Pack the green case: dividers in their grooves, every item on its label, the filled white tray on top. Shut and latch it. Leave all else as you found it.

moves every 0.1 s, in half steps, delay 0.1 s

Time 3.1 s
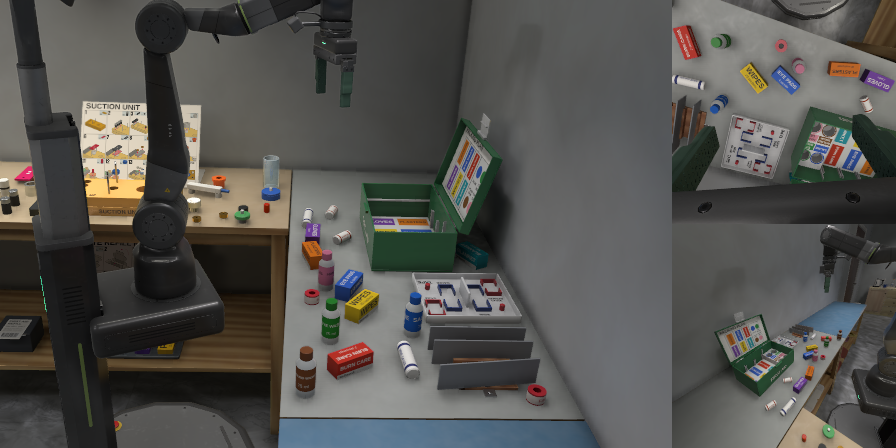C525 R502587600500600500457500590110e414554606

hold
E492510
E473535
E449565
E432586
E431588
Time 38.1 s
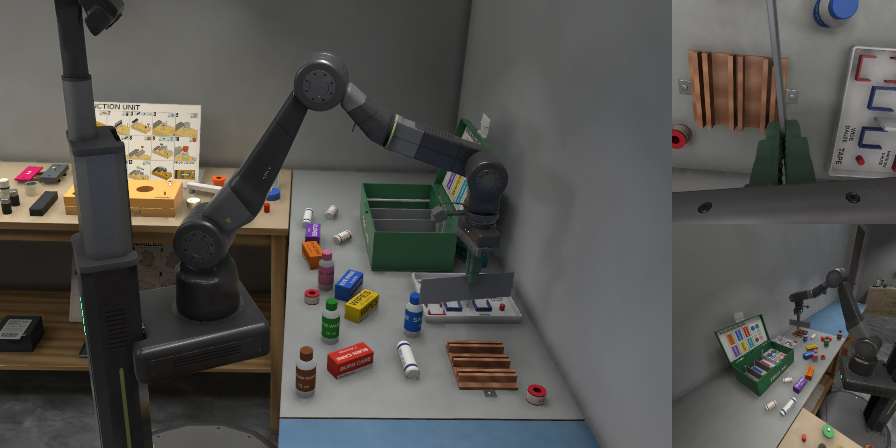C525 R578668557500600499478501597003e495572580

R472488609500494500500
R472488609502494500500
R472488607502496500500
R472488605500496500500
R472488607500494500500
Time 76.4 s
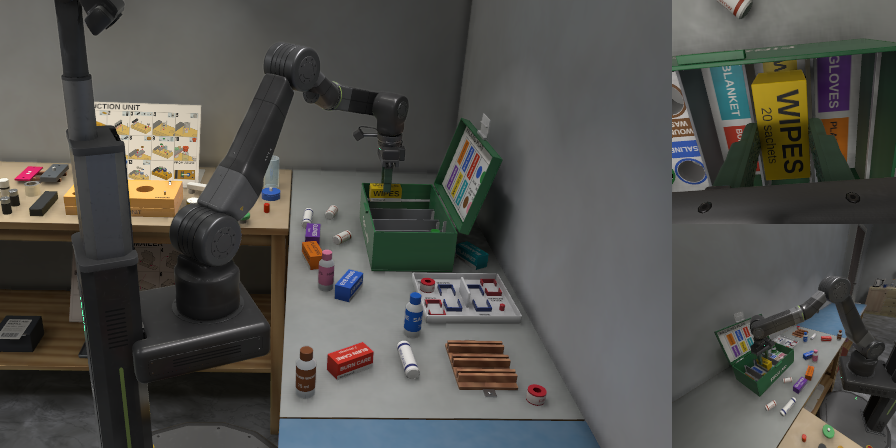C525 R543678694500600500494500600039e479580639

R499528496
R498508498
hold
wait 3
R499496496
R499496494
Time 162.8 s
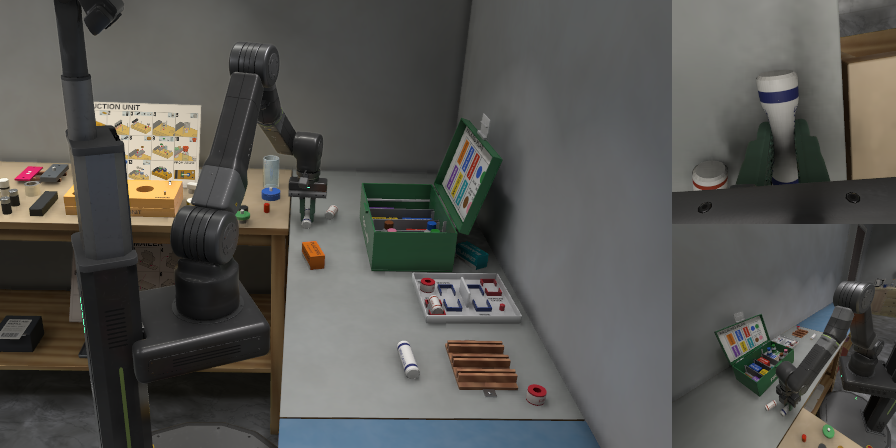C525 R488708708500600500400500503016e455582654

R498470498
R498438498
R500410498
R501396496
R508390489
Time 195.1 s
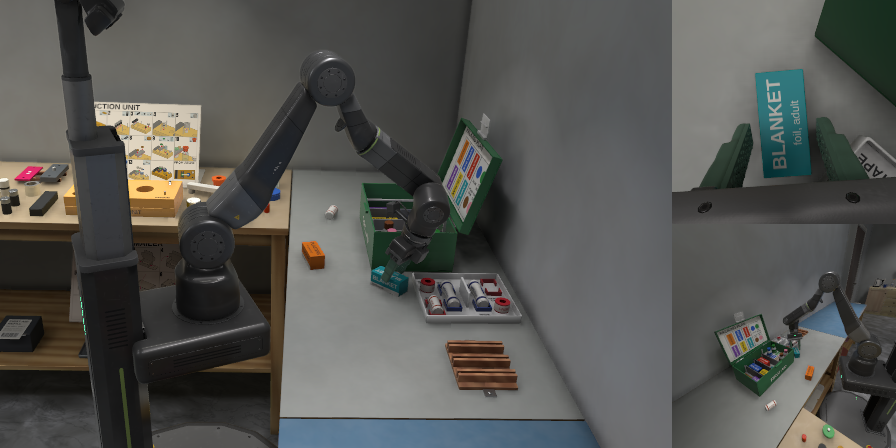C525 R544699614473594523565500576052e497575600

R495488503476500472500
R495488503477500474500
R495488503483500479500
R498490502488500484500
R498496500493500491500
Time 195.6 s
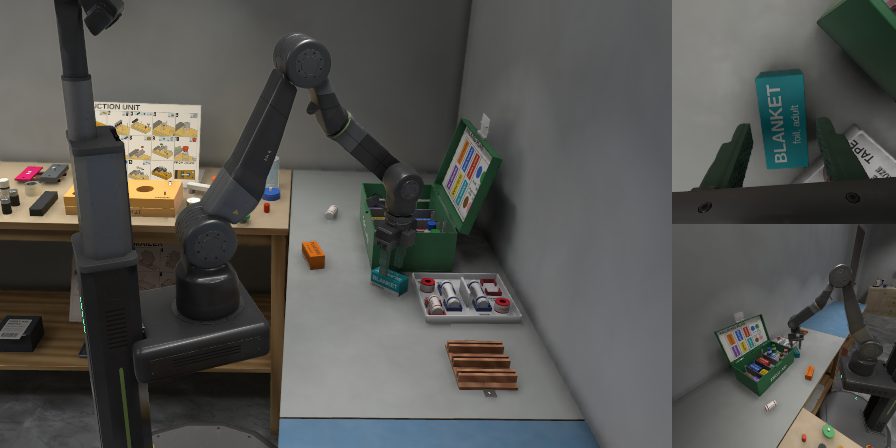C525 R543696615496600503565500576052e485568605

hold
hold
hold
hold
R498510498
R498520498
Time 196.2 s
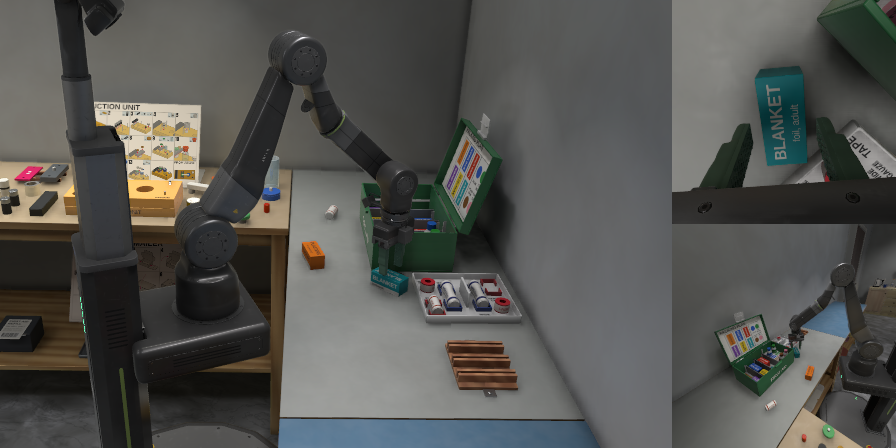C525 R543696615500600500565500576052e483567606

R498524500
R498520500
R498512500
hold
hold
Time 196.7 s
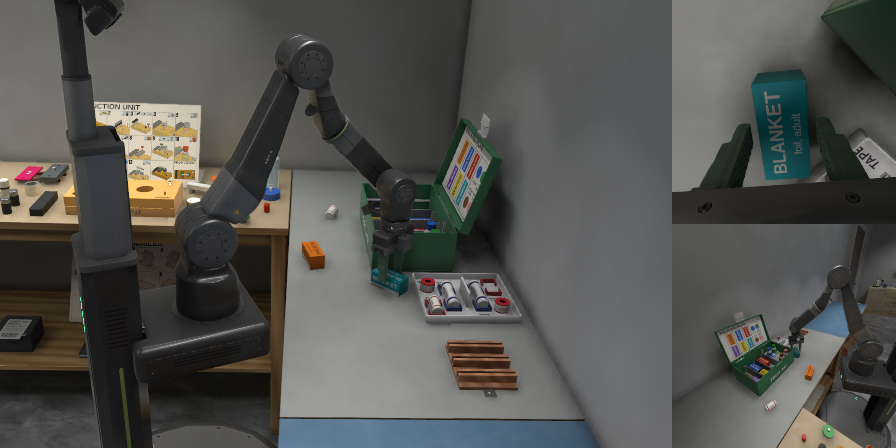C525 R543701615500600500565500576052e486569607

R498498500500500500484
hold
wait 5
R498498498500500500497
R498498498500500500497
R498498500500500500497
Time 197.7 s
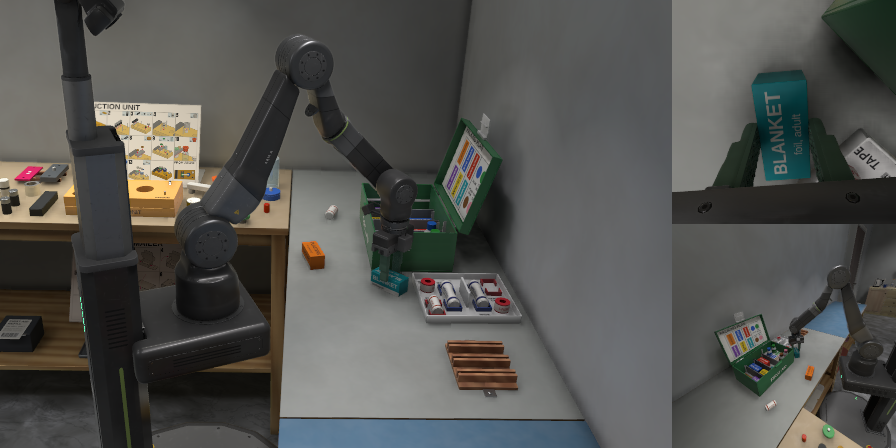C525 R543701615500600500565500576039e486569607

R498498500500500500497
R498494500500500500497
R498472500500500500497
R498446500500500500497
R498418500500500498497
R500400502
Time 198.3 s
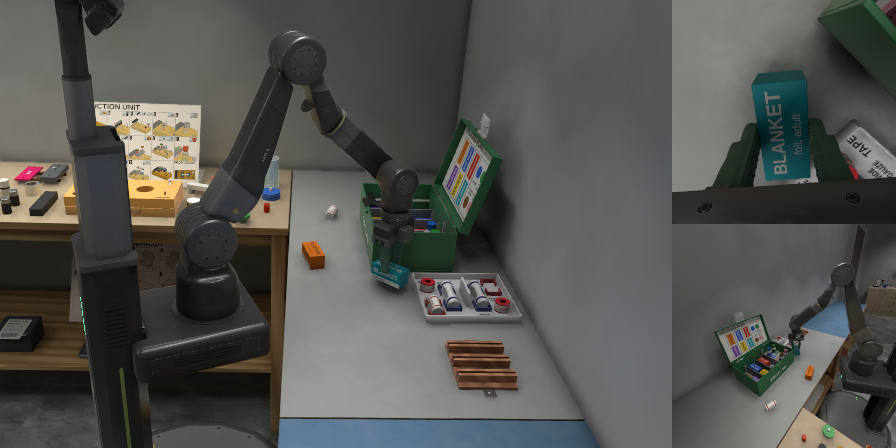C525 R543693615500600500565500576039e483567605

R499394510500496500500
R498398524500490502500
R501410549500482500500
R502426571500474500500
R501446587500468500500
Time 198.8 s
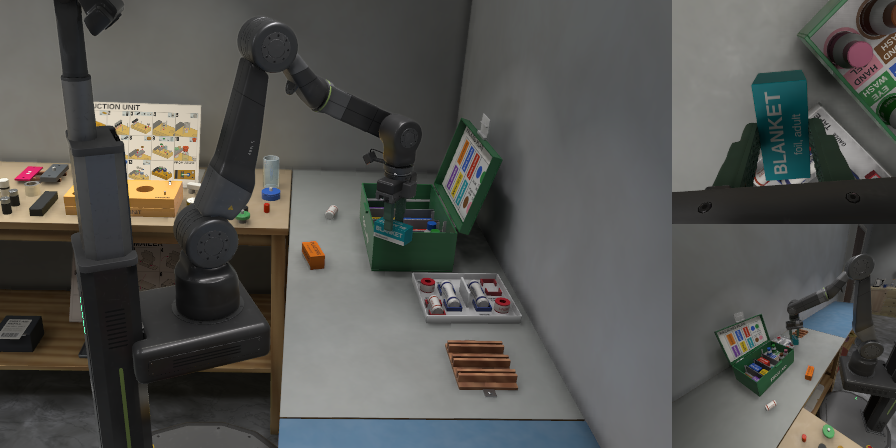C525 R543667623501600500557500582039e468560600

R502462595500466500500
R502472597500464500500
R502474597500464500500
R502474597500464500500
R502476597502464500500
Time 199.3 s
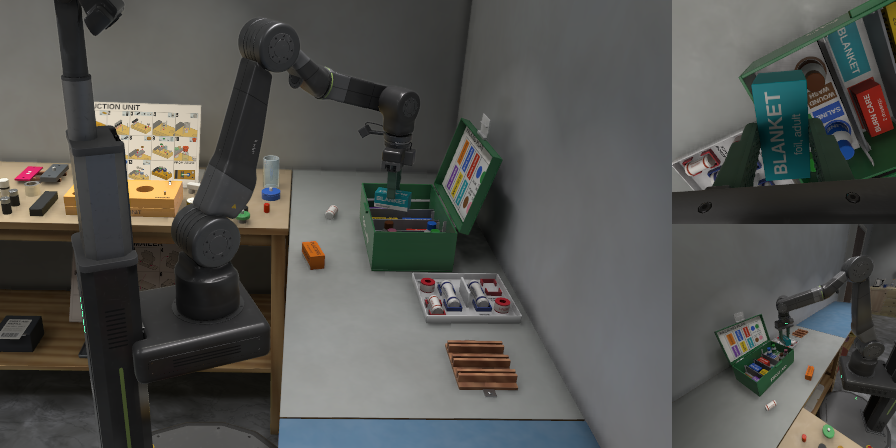C525 R544657651500600499524501597039e469562611

R502488597502464500500
R500504593500464500500
R501540577500470500500
R500572555502480500500
R500592528502490500500
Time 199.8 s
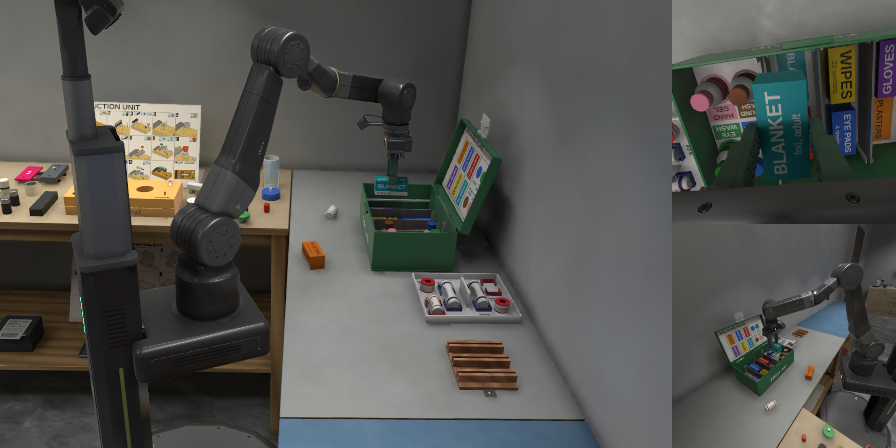C525 R545661672500600499497501600039e473568622

R499596508
R498578500
R498554498
R499526496
hold
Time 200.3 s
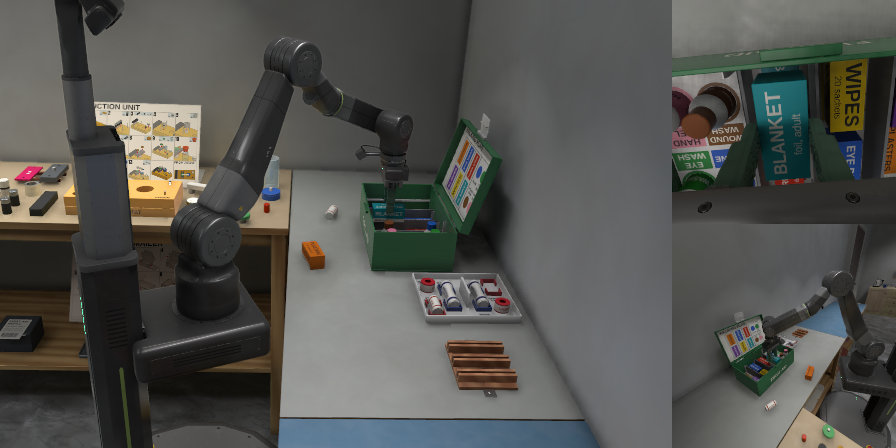C525 R544682675500600500494500600039e479574630

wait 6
R500498498
hold
hold
R498498498
R498512498500498500500
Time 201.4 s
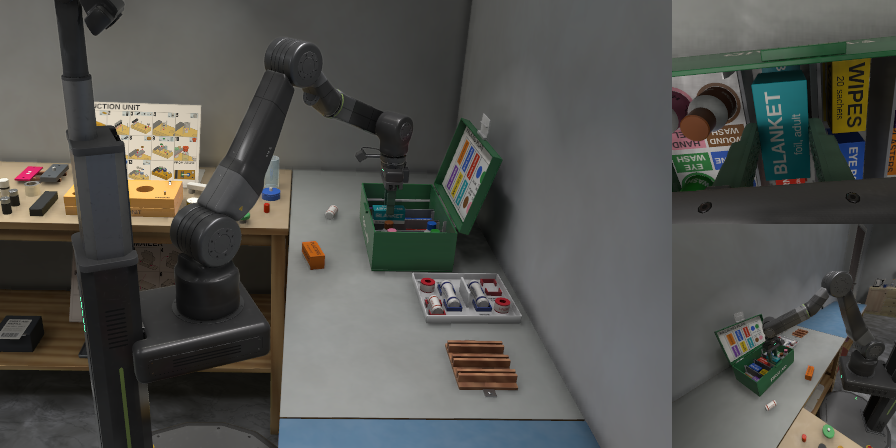C525 R545682675500600500495500600039e480574630

R498534498
R499554496
R497564495
R498560498
R498546500
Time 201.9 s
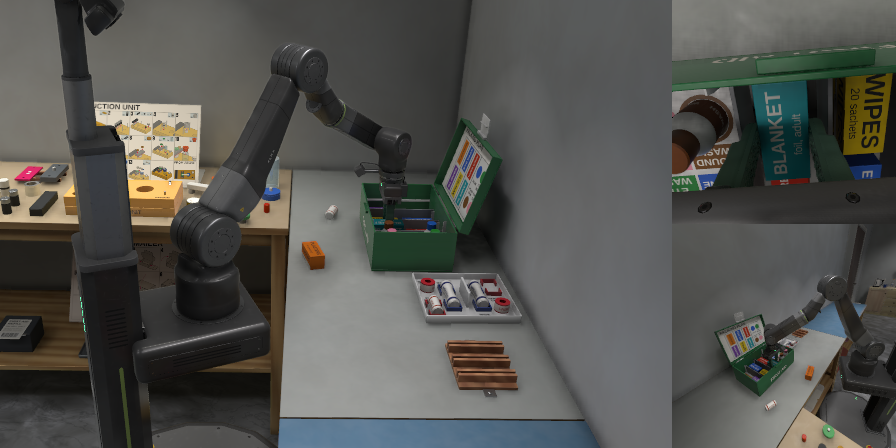C525 R544694674500600500494500600039e483578633

R498526498500500500504
R498510498
hold
hold
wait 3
R498470498
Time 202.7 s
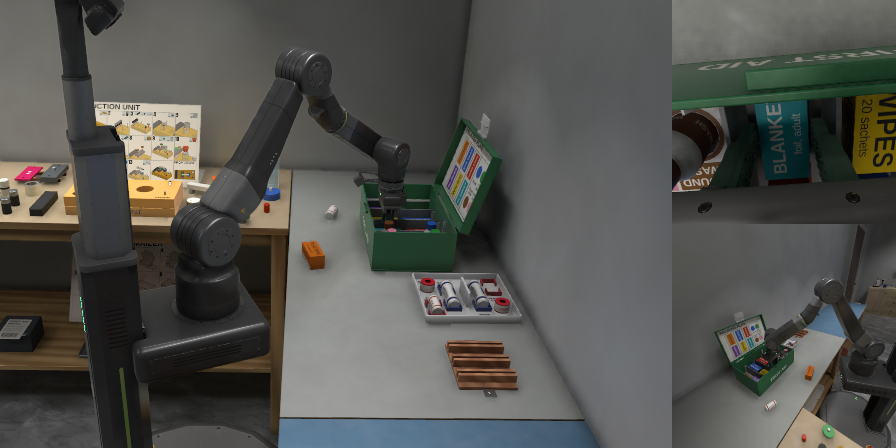C525 R544699674500600500494500600043e485581636

R498438498
R493410495500504500500
R485402490500510500509
R472414484500522500500
R457438476500532500500
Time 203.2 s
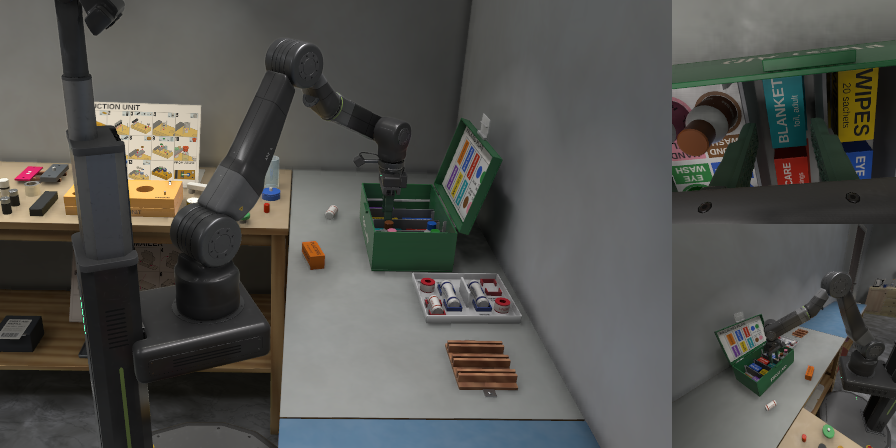C525 R543683673500600500497500600043e479574629

R450466470500538500500
R448484470500538500500
R450498470500538500500
R450506470500538500500
R448508470500538500500
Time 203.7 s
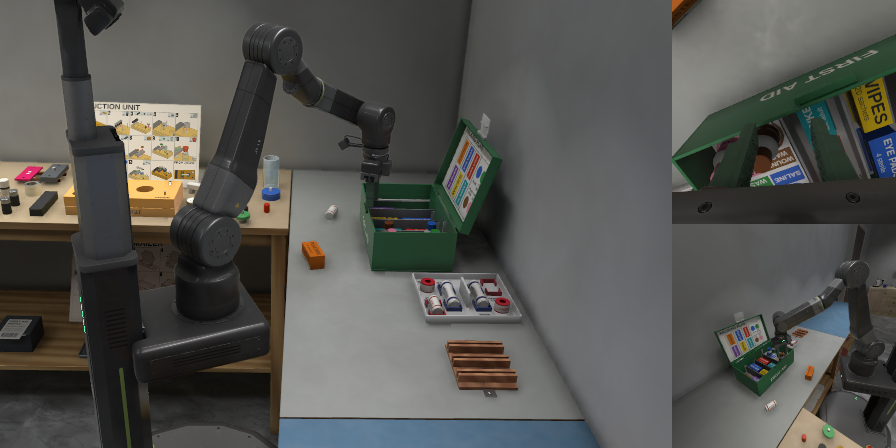C525 R531674667500600500530500595043e468565620

R448508470500538500500
R448508470500538500500
R450508470500538500500
R450508470502538500500
R450510470502538502500
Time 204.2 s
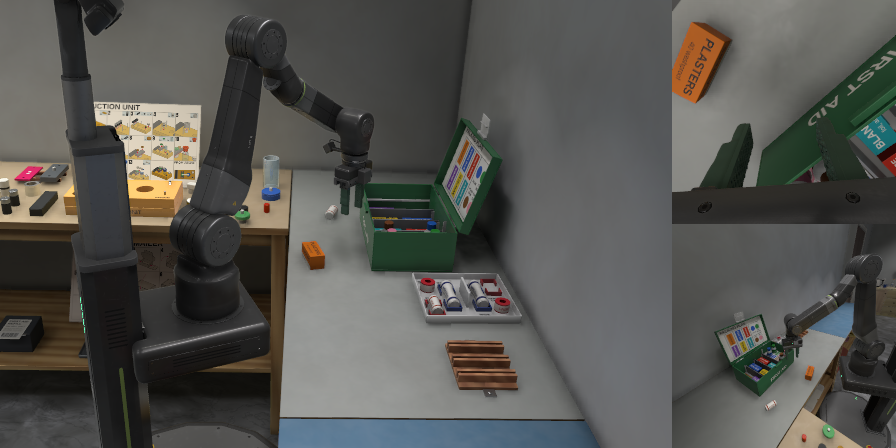C525 R517677659501600500561500579052e460561614

R450508470500538502500
R450508470500538500500
R448508470500538500500
R448512470500538500500
R450524470500538500500
